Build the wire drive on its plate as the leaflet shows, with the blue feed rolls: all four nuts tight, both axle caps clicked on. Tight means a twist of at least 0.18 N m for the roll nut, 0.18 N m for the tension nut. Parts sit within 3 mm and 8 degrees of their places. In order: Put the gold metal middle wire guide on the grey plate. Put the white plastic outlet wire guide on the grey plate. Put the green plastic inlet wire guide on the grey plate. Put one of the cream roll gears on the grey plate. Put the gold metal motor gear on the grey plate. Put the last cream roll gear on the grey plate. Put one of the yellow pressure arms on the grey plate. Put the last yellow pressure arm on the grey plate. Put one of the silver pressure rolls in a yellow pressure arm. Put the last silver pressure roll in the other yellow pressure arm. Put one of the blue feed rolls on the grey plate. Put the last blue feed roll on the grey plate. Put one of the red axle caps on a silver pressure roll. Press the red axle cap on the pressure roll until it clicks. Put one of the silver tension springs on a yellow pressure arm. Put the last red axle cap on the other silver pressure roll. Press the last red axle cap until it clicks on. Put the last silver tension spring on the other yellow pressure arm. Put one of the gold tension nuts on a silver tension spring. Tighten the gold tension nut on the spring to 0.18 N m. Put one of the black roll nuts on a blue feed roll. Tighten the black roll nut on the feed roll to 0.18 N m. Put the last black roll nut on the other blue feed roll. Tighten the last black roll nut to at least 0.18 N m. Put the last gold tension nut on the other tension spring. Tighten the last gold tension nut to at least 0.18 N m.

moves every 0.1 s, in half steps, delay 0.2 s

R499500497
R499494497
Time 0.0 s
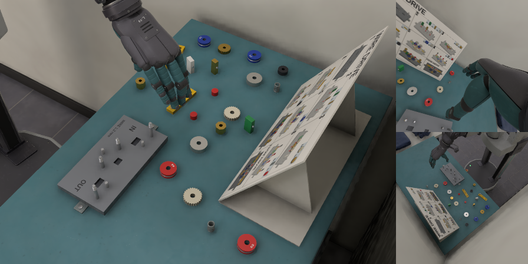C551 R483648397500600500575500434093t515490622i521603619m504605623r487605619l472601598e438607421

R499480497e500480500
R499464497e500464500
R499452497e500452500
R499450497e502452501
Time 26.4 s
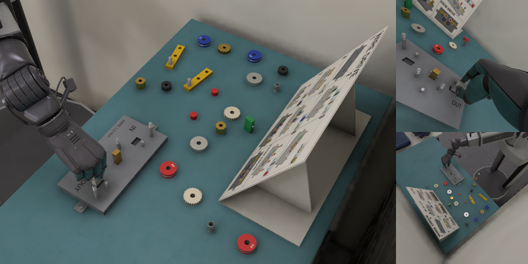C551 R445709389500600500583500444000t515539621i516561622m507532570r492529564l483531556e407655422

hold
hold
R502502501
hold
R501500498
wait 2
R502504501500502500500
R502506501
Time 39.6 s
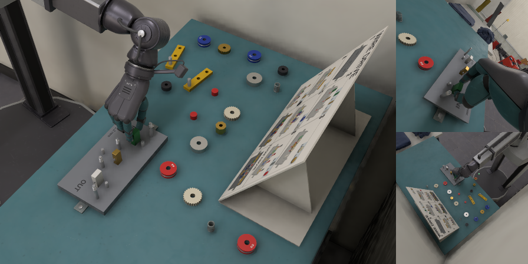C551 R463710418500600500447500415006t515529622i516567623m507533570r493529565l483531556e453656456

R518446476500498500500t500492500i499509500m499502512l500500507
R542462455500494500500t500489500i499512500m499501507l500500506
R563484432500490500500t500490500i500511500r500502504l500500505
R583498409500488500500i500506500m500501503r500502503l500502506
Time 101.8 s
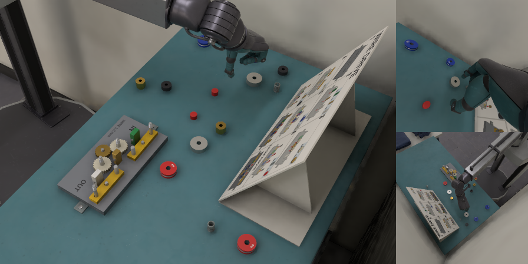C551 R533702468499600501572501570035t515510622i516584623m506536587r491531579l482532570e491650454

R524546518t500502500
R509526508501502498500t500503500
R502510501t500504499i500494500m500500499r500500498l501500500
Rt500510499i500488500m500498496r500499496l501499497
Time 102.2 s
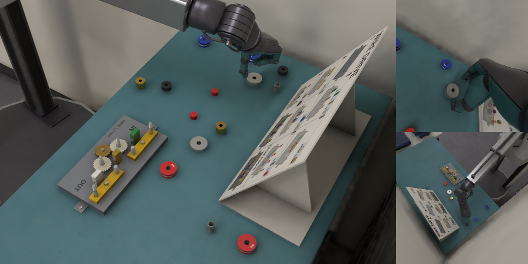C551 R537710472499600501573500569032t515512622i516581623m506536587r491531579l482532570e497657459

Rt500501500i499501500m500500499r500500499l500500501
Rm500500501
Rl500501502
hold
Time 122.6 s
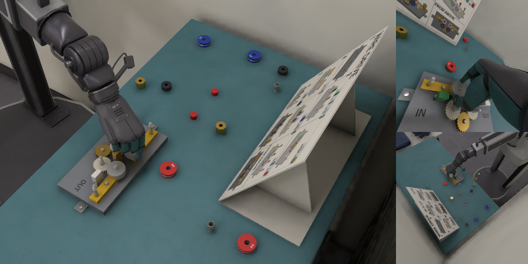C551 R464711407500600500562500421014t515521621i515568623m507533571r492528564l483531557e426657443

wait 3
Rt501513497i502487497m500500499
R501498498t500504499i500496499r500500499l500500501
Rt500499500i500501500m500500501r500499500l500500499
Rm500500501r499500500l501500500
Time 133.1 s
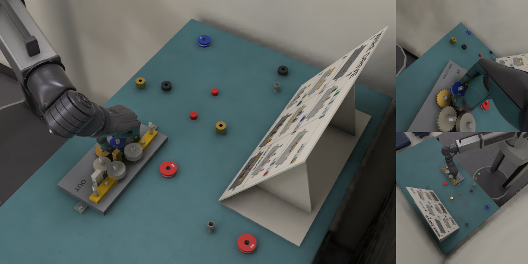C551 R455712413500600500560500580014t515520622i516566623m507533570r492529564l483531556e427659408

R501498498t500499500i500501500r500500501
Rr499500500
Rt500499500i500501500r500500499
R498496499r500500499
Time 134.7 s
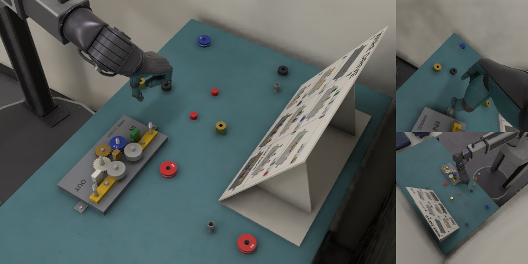C551 R474702452499600499560501580028t515514622i515581623m507534584r492530577l482532569e442650443

R565500626m499501501
R564500623m499502501
R563500625
R563500625m500501501
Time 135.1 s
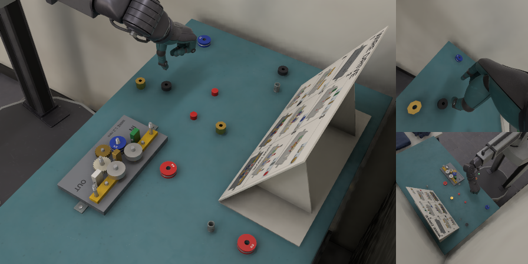C551 R490702482499600499560501580028t515515622i516581623m506536586r492531578l482532570e452650465

R557500615
R552506600
R541522578
R530538553
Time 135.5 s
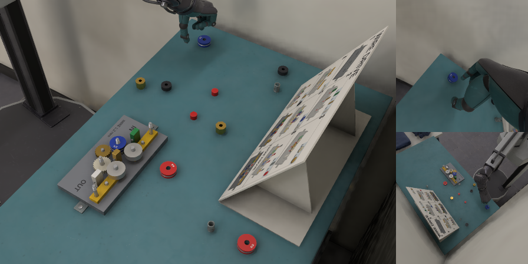C551 R501703505500600499560501580028t515515622i516581623m506536587r492531578l482532570e463650485

R516538529
R508526511
R503514502
hold
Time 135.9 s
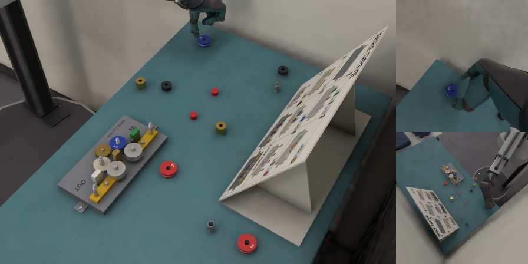C551 R504710511500600499560501580028t515515622i516581623m506536587r492531578l482532570e467656492

hold
hold
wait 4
R498510499
R498522499
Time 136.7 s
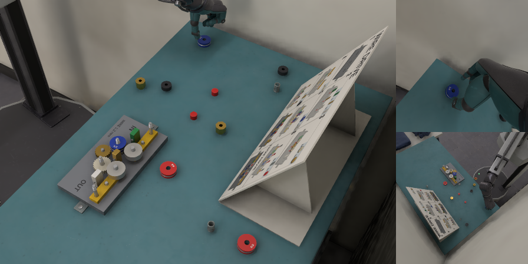C551 R505710511500600500560500580028t515515622i516581623m506536587r492531578l482532570e467657492

R498532499
R499538497i500503500
R499530497t500504500i500499500
R499516497t500507500i500495500
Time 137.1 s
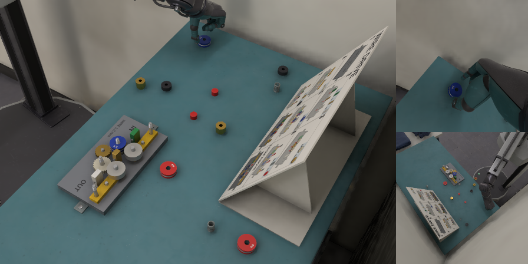C551 R504717511500600500560500580029t515515622i516582623m506536587r492531578l482532570e467662492

Rt500510500i500491500
Ri500492500
Rt500505500i500493500
Rt500497500
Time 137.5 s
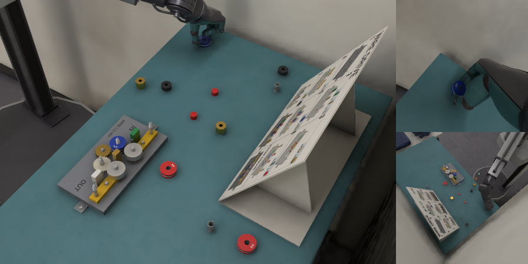C551 R504718511500600500560500580016t515524622i516574623m506536587r492531578l482532570e467664492

Rt500503498i500491499m500499499r500500498
Rt501510497i501485498m500498496r500499496l501499496
Rt502517495i502484497
Rm500498496r500499496l502499496
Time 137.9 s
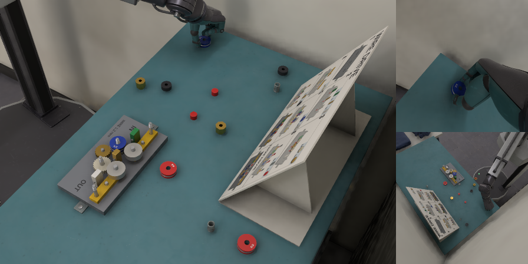C551 R504718511500600500560500580015t515522622i515570623m506535585r492531576l482532568e467663492

R499498497t501520495i502483497m500498496r500499496l502500496
R498490492m501498496r500499496l501500496
R493476484t501519495i502481496m501499496r500499496l501499496
R483448465i502480496m500499496r500499496l500499496
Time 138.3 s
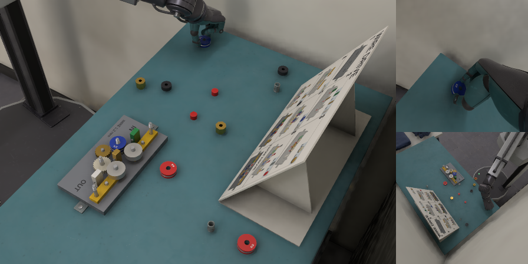C551 R504718511500600500560500580013t515524622i515571623m506533581r492530573l484531563e466663491

R470426442m500499496r500499496l500499496
R457426414m500499496r500499496
R446442392t502518495m500499496r500499496l500500498
R439468379m500499496r500500496l500501498
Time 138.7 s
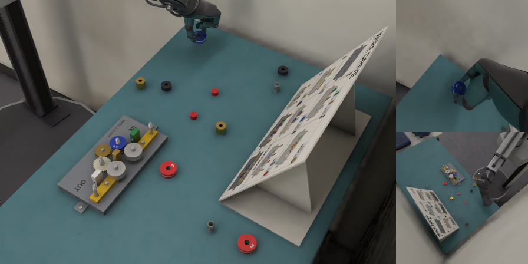C551 R497704497501600500560500580012t515524622i515570623m507532575r492529568l483530558e460652482

R439488376
R439498376t501518494m500500497r500500497
R439500379
R438500378
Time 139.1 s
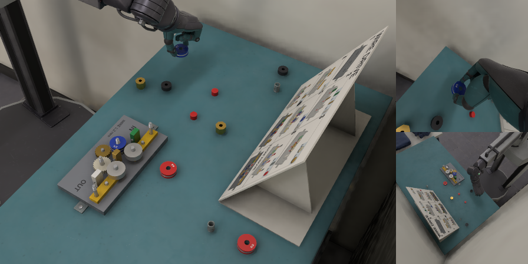C551 R485701475501600500560499580012t515524622i515570623m507531572r492529565l483531556e449649462

R437500375t501519494m500501498r500501498l501500501
R438500374
R438500374
R439500376
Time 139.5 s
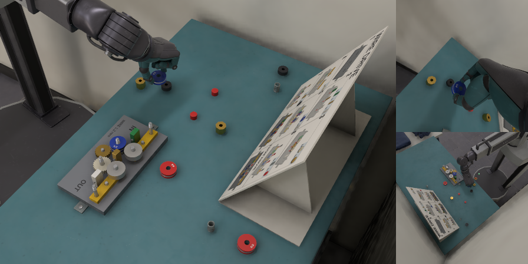C551 R472701450501600500560499580012t515524622i515570623m507532570r492529564l483531556e439649441

R439500379
R438502378
R438502378
R444500386
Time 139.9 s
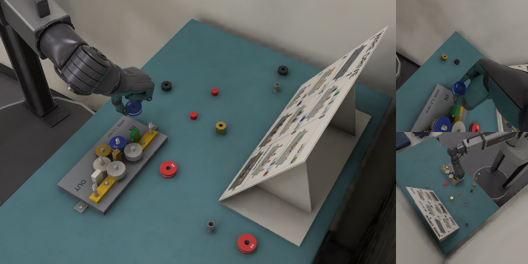C551 R457701421501600500560499580012t515524622i515570623m507532569r492529564l483531556e429649419

R452500402
R462504424
R473508446
R485512469
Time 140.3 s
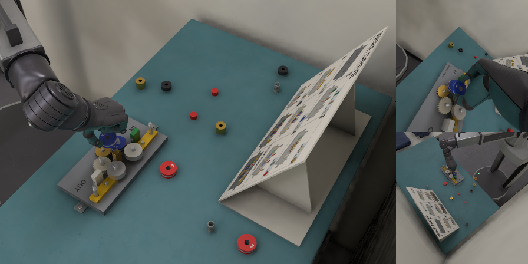C551 R448701404501600500560499580012t515524622i515570623m507532569r492529564l483531556e421649401

R493516484
hold
R501504498
hold
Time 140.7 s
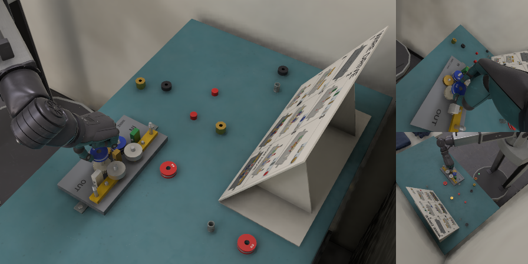C551 R446704400500600500560500580012t515524622i515570623m507532569r492529564l483531556e420652397

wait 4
R502500501
hold
hold
hold
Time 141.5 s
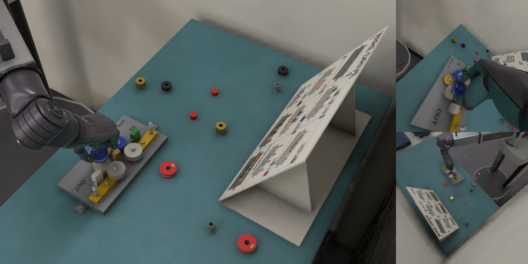C551 R446704400500600500560500580012t515524622i515570623m507532569r492529564l483531556e420652397

hold
R500502500
R497506501
R497510501
R500510500
R501510498
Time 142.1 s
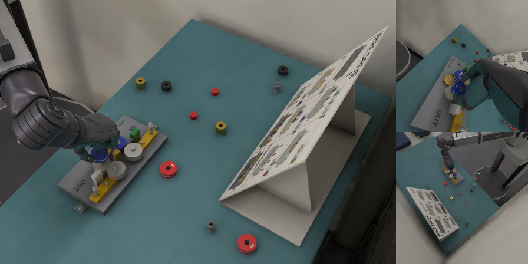C551 R446705401500600500560500580012t515524622i515570623m507532569r492529564l483531556e420653397

R501510498
R500510500
R500510500
R500510500
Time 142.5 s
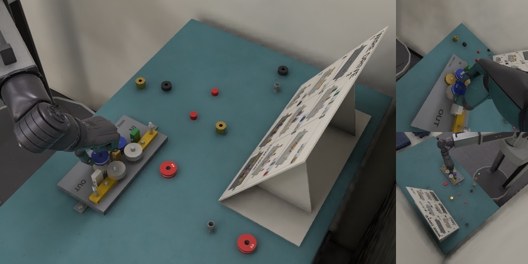C551 R446708401500600500560500580012t515524622i515570623m507532569r492529564l483531556e420655397

R501510498
R501510498
R500510500
R500510500
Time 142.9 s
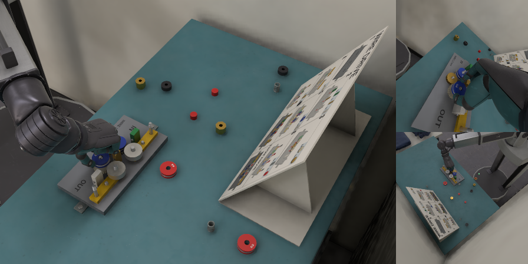C551 R446710400500600500560500580012t515524622i515570623m507532569r492529564l483531556e420657397

R500510500t501518495i503480496
R501510498
R501508498
hold
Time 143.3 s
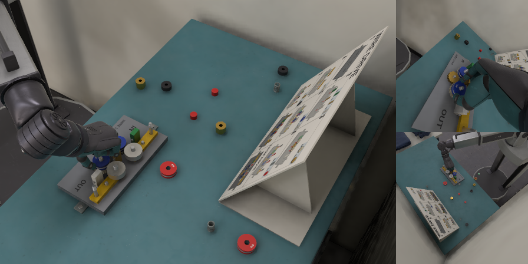C551 R446712401500600500560500580012t515524622i515570623m507532569r492529564l483531556e420659397

hold
R501500498
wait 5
R500500500t500509498i501490499r500500499
R500498500t499500500i500499500r500500499l501500500
Rt500499500i500501500r499500500l500500499
Rr499500500l499500500
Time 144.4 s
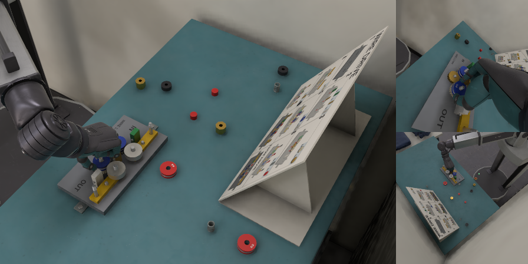C551 R446712401500600500560500580014t514522622i515570623m507532569r492529564l483531556e420659397

Rt501500500i500501500r500500499l500500501
R501496498i500501500r501500500l500500501
R501484498t500496500i500506500m500500501r500500501l501500501
R501470498t500493499i500510499m500500503r499501505l501499505
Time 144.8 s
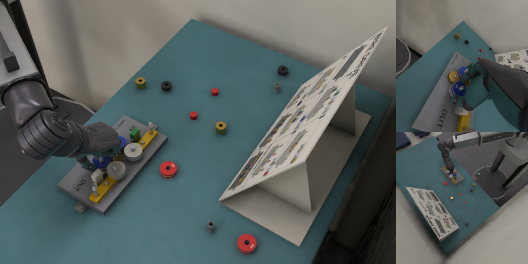C551 R446711401500600500560500580016t514521622i515572623m507532569r492529564l483531556e420658397

R500464500t500495500i500507500m500502511r499501506l500499508
R500464500t501498500i500502500m500501508l499500507
R500478500m499503511r500500506l500500506
R501492498m499502507r500500505l500502508
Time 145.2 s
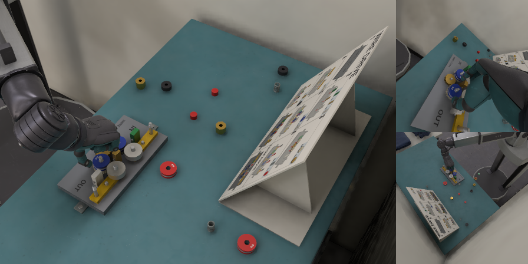C551 R446705401500600499560500580026t515516622i515580623m507533578r492530571l483530562e420652398

Rt500501500m499502507r500500505
Rm500501503r500501503l500502504
Rm500501502l500501502
Rr500501501
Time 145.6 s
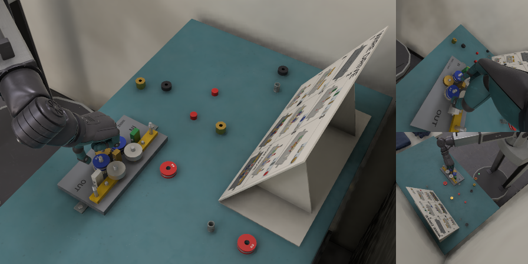C551 R446703401500600500560500580026t515517622i515579623m506536586r492531577l482532569e420652397

Rt500496501i501505500m500503505l500500501
Rt500487502i501514499m498517524
Rt500479501i504519497m498538535
Rt500478499i506520496m500558531
Ri506513497m501548515
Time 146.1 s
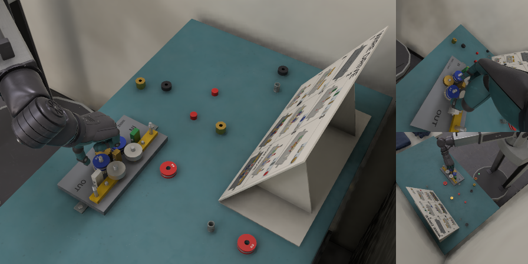C551 R446704401500600500560500580050t515506624i517591622m505551608r492531578l482532570e420652397

Rt500492498i505507498m502532502
Rm501516499
hold
R502496501t500503500i500498501m500496500
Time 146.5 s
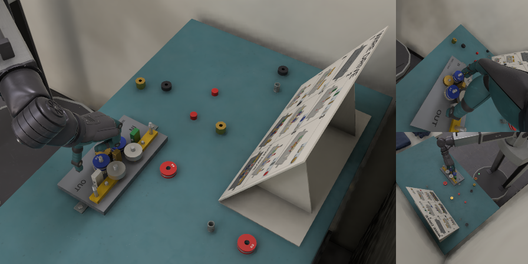C551 R446704401500600500560500580093t515490622i524604619m506603623r492531578l482532570e420652397

R507486504502502501500t500506500i500494502m500489500
R515478513502506501500t500510501i500491503m500489500
R535480531502516501500t500511500i500490503m500490500
R556488552500528500500t500511500i500490502m500490500
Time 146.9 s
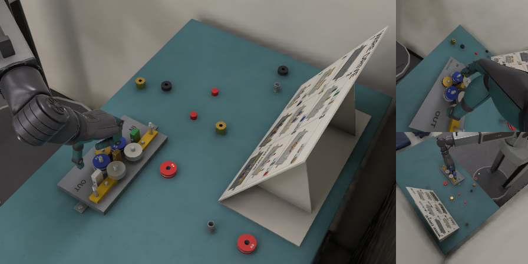C551 R449700403500600500563500578082t515498622i524597621m506593623r492531578l482532570e421649399

R580496575500538500500t500511500i500489502m500489500
R595498588501544498500t500510500i500489501m500489500
R601500593501546498500t500508500i500489500m500489500
R602500596499548497500t500507500i500491500m500489500
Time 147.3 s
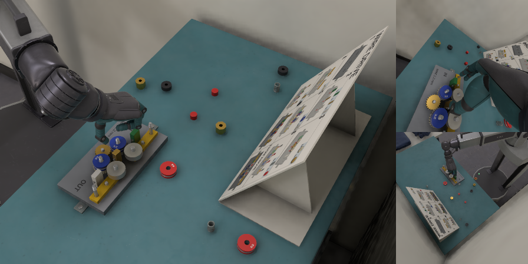C551 R463699416499600501579500561060t515509622i524585623m506582623r492531578l482532570e429648415

R604500597499550497500t500506500i500492500m500494500
R604500597501550498500t500506500i500492500m500494500
R602502596501548498500t500507500
R600502592499546497500t500508500i500495500
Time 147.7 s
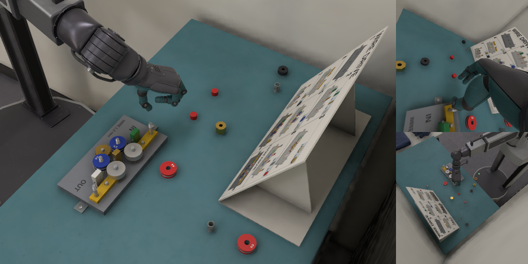C551 R488699439499600501597501526039t515518622i524573623m506571623r492531578l482532570e441648440

R594504587499544497500t500497500
R585514577499540497500t500504499i500495500m500496499r500500498l501500500
R565534559499530497500t500502500i500499500m501500500r499500500l500500501
R544548541499520497500t500504499i500499499m500499499
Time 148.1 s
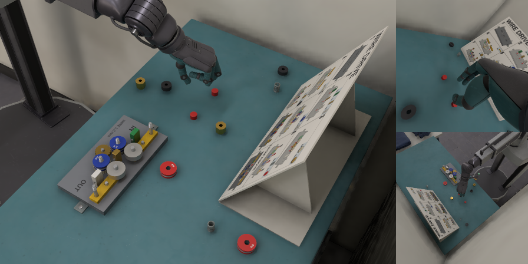C551 R505701455499600501600501498033t515520622i524569623m506569623r492531578l482532570e455649462

R523542520501512498500t500503500i500502500m500502500
R509524508500506500500i500501500m500501500
R502510501
R500504500
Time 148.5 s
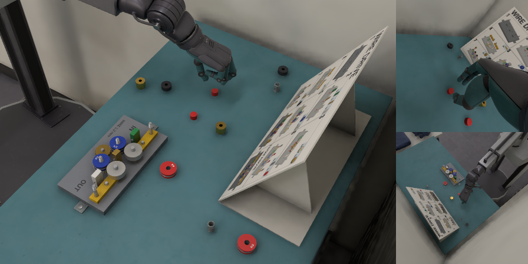C551 R511709461500600500599500488029t516525622i524569623m506569623r491531578l481532571e460655469

hold
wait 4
R500500496
R498500495
hold
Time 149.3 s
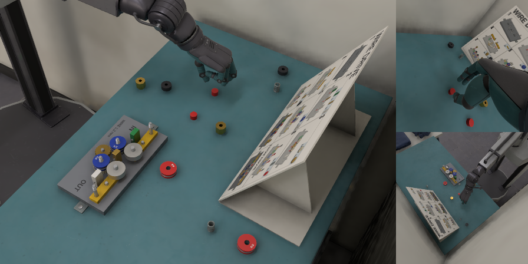C551 R511709461500600500599500488028t516526622i524569623m506569623r491531578l481532571e460656469

hold
R499512497
R499526497
R499538497
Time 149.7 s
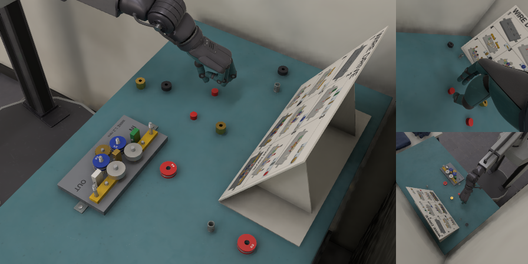C551 R511710461500600500599500488028t516526622i524569623m506569623r491531578l481532571e460656469

R498542499t499501500i500497500m500499500
R498534499t499505500i500494500m500495500
R499518497i500493499
Rt500505500i500493499m500495500
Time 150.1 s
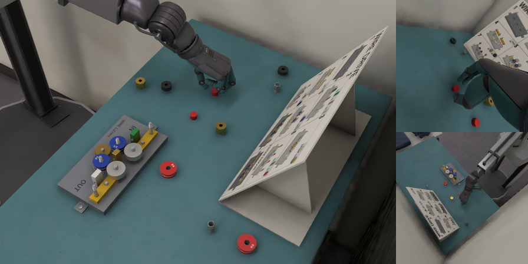C551 R511718460500600500599500488025t515527622i524567623m506568623r491531578l481532571e460663469

Rt500504500i500495499m500495500
Rt500504500i500498500m500495500
Rt500504500i500499500m500495500
Rt500499500i500503501m500495500
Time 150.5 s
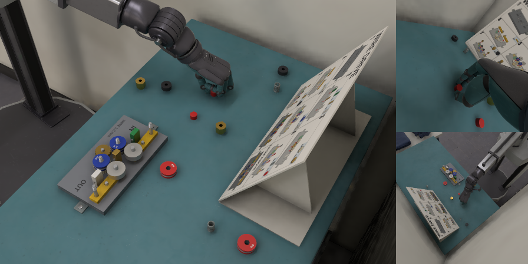C551 R511719460500600500599500488015t515532622i524560622m506562623r491531578l481532571e460664469

Rt500502499i500501500m500499500
Rt501507498i499498500m500498499r500500498l501500499
Rm500499499r501499496l502499497
Rt500505499l502499496
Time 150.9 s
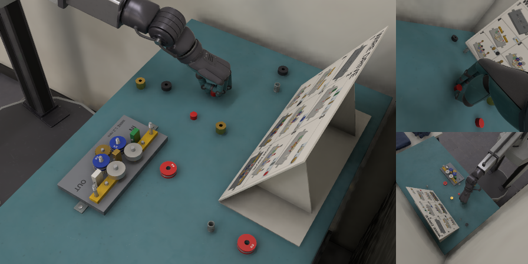C551 R511718460500600500599500488013t515533622i524562623m506560623r491531578l481532571e460664469

Rm500497499r500499496
Rr500499496l501500497
Rt500505498m500497498r500499496
Rr500499496l501500498
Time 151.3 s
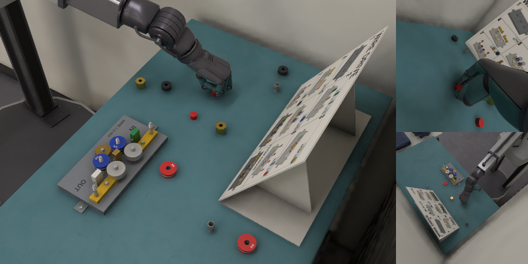C551 R511718460500600500599500488012t515534622i523561623m507560623r492530575l483531567e460664469

R497490494r500499496l501500498
R490476485500502500500l501500498
R473446466500508500500r500500497
R454422447500512500500r500500497l501500499
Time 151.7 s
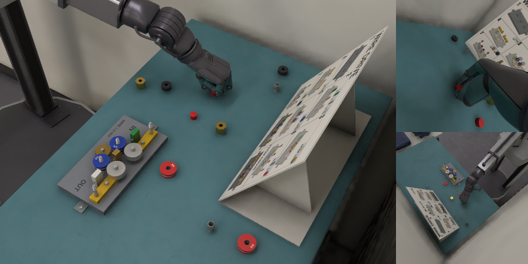C551 R510717460500600500599500488012t515534622i523561623m507560622r492529571l483531563e459662468

R432416421500518500500t500506498i500497499
R417428403500522500500t500507498m499496499r500500497l501500499
R408456394500524500500l501501498
R407484393500524500500t501507498r499500497
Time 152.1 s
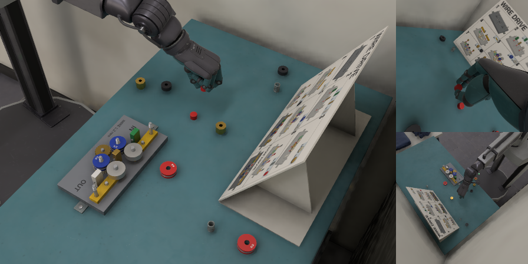C551 R497700445501600500597499475011t515534622i524561622m506560622r492529569l483530561e447649460

R408498394499524502500r499500497
R410500395499524502500
R414502399499524502500
R422506410499522502500
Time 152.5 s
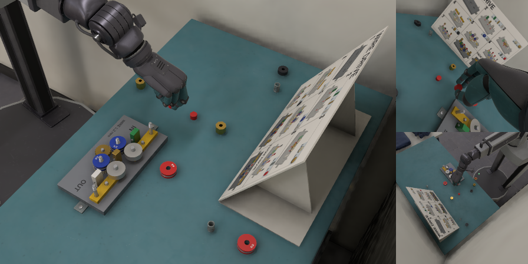C551 R480698426501600501592499461011t515534622i524561622m506559623r492529567l483531559e431647446

R441518430499516502500
R458532449499510502500
R477532471499506502500
R489524487499504502500
